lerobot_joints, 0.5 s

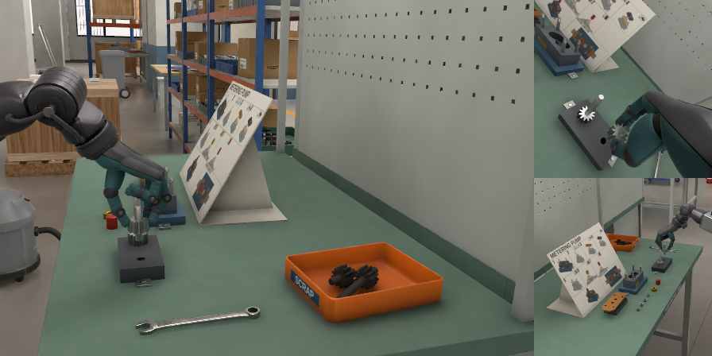R joints 2 104 64 20 -72 -33, 667 54 98, 1 0 -100, 86 51 1, 25, tips 15 27 121, 24 65 123, 6 68 123, -8 29 64, -17 31 56. Torso joints 513. Base. Camera 848 -760 388, 3 96 -26, 100 -2 3
{"j1.pos": 1.7, "j2.pos": 104.3, "j3.pos": 64.5, "j4.pos": 19.6, "j5.pos": -72.4, "j6.pos": -32.8, "grip.pos": 26, "thumb_x.pos": 14.8, "thumb_y.pos": 26.7, "thumb_z.pos": 121.5, "index_x.pos": 23.7, "index_y.pos": 64.6, "index_z.pos": 123.1, "middle_x.pos": 6.4, "middle_y.pos": 67.8, "middle_z.pos": 122.6, "ring_x.pos": -7.8, "ring_y.pos": 28.9, "ring_z.pos": 64.2, "little_x.pos": -17.1, "little_y.pos": 30.9, "little_z.pos": 56.4, "t1.pos": 512.8, "forward.pos": 0.0, "left.pos": 0.0, "turn_left.pos": 0.0}

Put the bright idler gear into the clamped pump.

{"j1.pos": -6.0, "j2.pos": 110.2, "j3.pos": 106.0, "j4.pos": 14.6, "j5.pos": -78.8, "j6.pos": -23.4, "grip.pos": 10, "thumb_x.pos": 18.9, "thumb_y.pos": 54.8, "thumb_z.pos": 109.5, "index_x.pos": 21.3, "index_y.pos": 48.1, "index_z.pos": 118.0, "middle_x.pos": 6.1, "middle_y.pos": 53.6, "middle_z.pos": 117.0, "ring_x.pos": -8.1, "ring_y.pos": 28.5, "ring_z.pos": 63.5, "little_x.pos": -16.6, "little_y.pos": 30.9, "little_z.pos": 57.4, "t1.pos": 512.8, "forward.pos": 0.0, "left.pos": 0.0, "turn_left.pos": 0.0}
